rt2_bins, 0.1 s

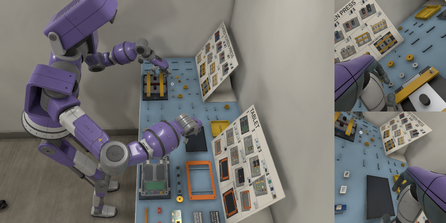R 551 -146 123, 0 0 -100, 51 86 0, 36, tips 15 11 112, 15 82 114, 6 43 74, -10 40 66. L 425 319 77, 0 0 -100, -100 7 0, 12, tips 17 -28 107, 17 -66 108, 6 -43 74, -10 -41 66. Base. Camera 429 -907 1112, 2 68 -74, 100 -2 0

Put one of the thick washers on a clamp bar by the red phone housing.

0 128 128 128 128 128 128 159 128 128 128 128 128 128 128 128 128 128 128 128 134 135 125 128 128 111 217 128 128 128 128 128 128 128 128 128 128 128 128 128 128 128
